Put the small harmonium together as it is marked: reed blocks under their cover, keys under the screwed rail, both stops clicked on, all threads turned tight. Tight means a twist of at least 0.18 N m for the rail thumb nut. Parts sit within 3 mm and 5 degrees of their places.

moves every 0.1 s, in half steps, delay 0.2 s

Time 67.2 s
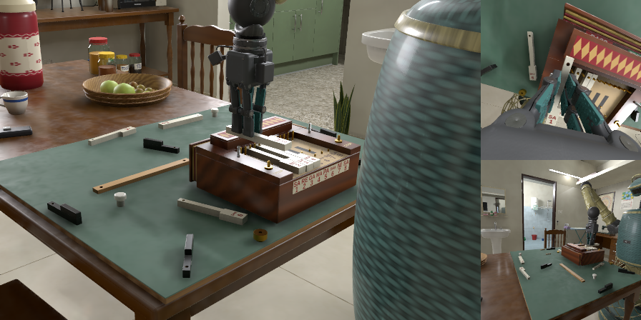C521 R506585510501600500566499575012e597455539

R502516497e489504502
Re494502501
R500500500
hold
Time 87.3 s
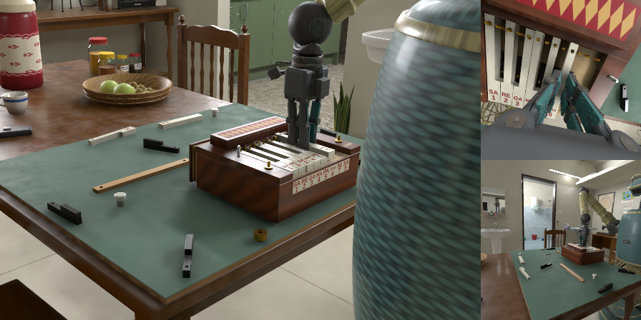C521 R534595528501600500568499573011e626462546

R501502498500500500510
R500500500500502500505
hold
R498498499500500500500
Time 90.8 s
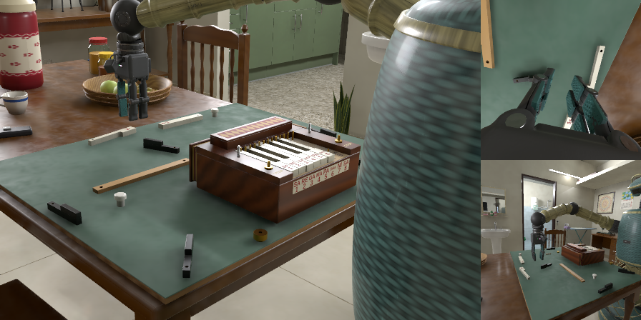C521 R431602589501600499429501571034e543518559

R456530524503488502500
R478528512503494502500
R492516505
hold
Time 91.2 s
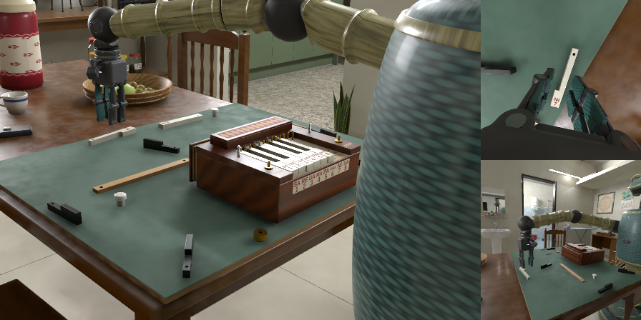C521 R416609597500600499418501558034e525535549

hold
hold
R501508503501500498497
R501518506499500497500
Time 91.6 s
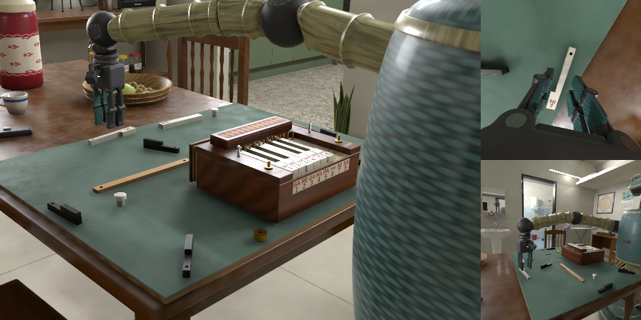C521 R415611598500600500418500557034e524537548

R498530506
R498536506
R499526502
R500514500
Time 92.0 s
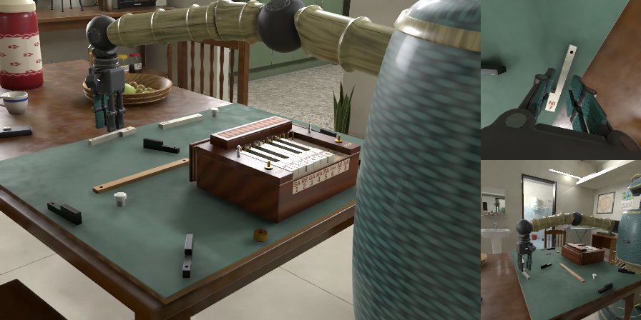C521 R415615599501600499418501557031e522540547

hold
hold
R500500500500500500477
hold
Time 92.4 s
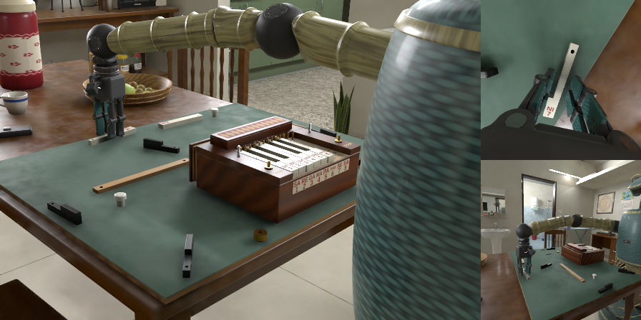C521 R415619599501600499418501557031e521543547

hold
hold
hold
hold
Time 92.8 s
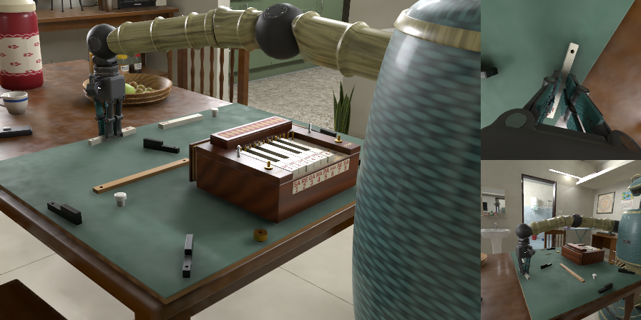C521 R415619599501600499418501557011e521543547

R500484500500500500496
R501468498500502500500
R509442494500506500500
R519426489500508500500
R543426478500514500500
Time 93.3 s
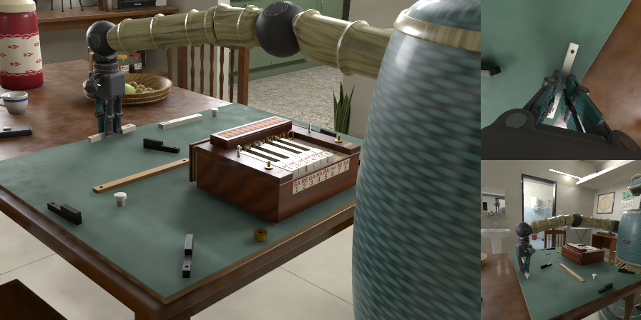C521 R415616599501600499418501557011e522541547

R565442466497520501500e589406550
R582456458497526501500e602404549
R595466452497534501500
R605472444498540499500
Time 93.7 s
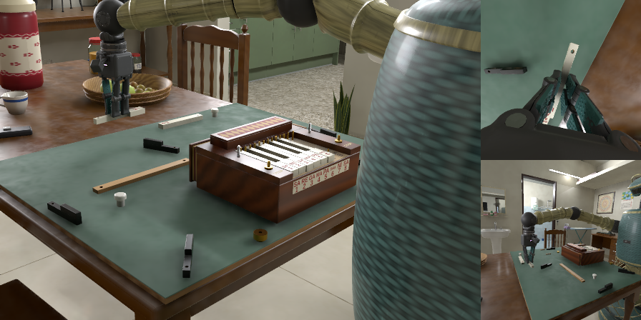C521 R423602595500600500424500565011e535524555

R612474441498542499500
R614474438497544498500
R614474438497546498500e603428509
R613474439498548499500e602428501
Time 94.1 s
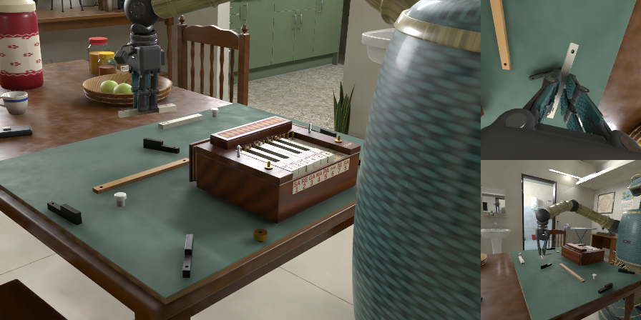C521 R445595583500600501445499583011e559505563

R613474439498546499500e600434496
R614474440497546498500e599438490
R614476440497546498500
R613474439498546499500
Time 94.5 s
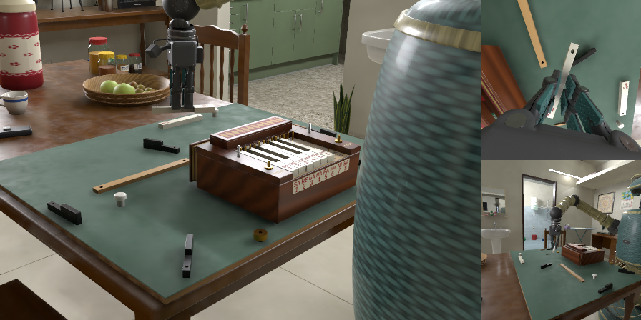C521 R468589570499600501475499597011e582490564

R614474438499546497500
R613474439499546497500
R613474439499546497500
R612474441497546498500
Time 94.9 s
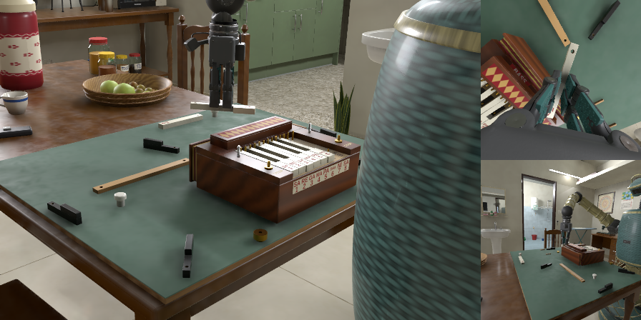C521 R490584559499600501505499600011e603478560

R612474441497546498500
R613480439499546497500
R610496440499542497500
R598518447499536497500
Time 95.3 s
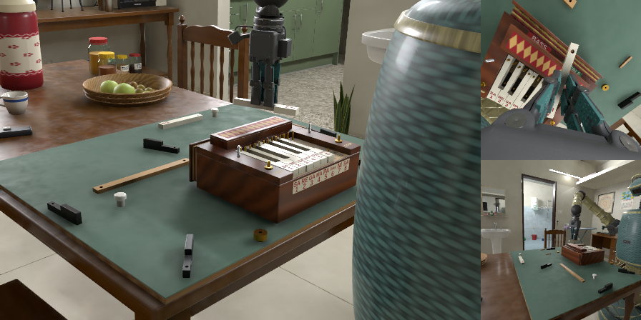C521 R517578544499600500542500591011e626470553

R568548465498526496500
R535564482498518496500
R512554493499510497500
R504530498500504500500
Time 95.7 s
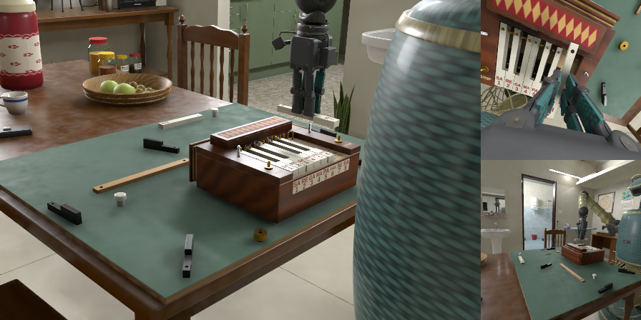C521 R537582533500600501563500577011e641467548

R503512499
hold
hold
R498498499
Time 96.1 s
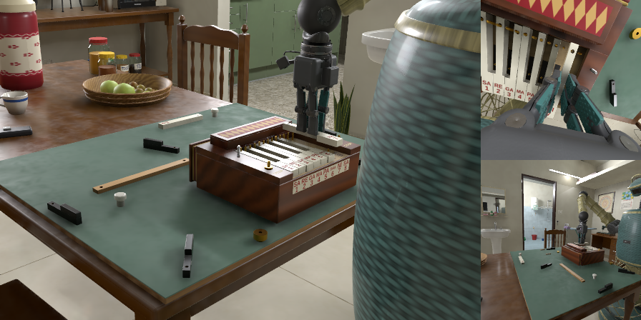C521 R539590533501600500567499574011e639468549

hold
hold
R498498499
hold
hold
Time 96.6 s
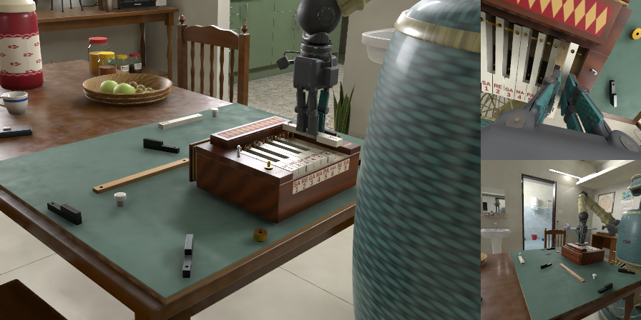C521 R538590533501600500567499574011e639468549

hold
R498502499
R500504500
R500506500
R500506500
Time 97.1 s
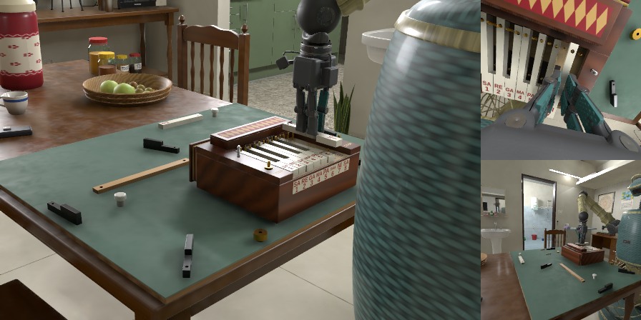C521 R538590533501600500567499574011e638468549

R500506500
R500504500
R501504498
R499506497
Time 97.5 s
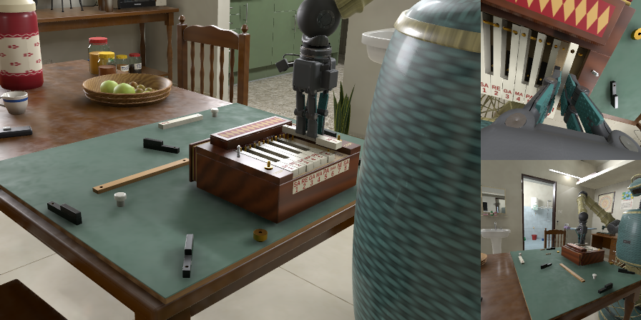C521 R538591533501600500567500574011e638468550

R498508499
R500508500
R500508500
R499508497500504500500
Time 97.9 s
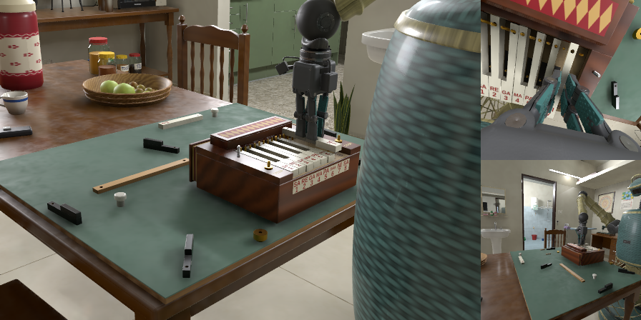C521 R538593533501600500567499574011e637468550

R498508496
R498508499
R500508500
hold
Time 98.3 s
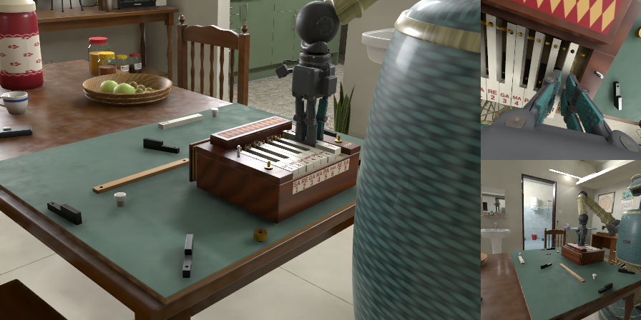C521 R538595532501600500569499573011e635468550

R500500500500500500510
R499498497500500500505
hold
R500500500
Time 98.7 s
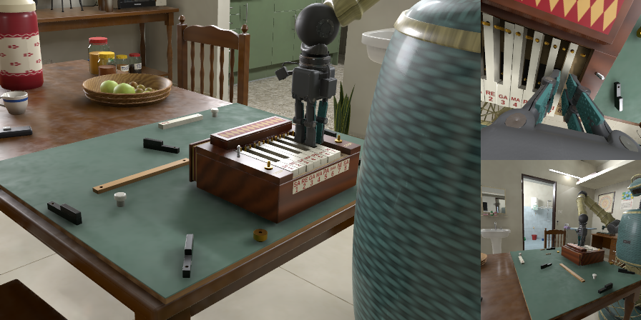C521 R538595533501600500568499573022e635469551

hold
hold
hold
R498486499
R498468499500502500500
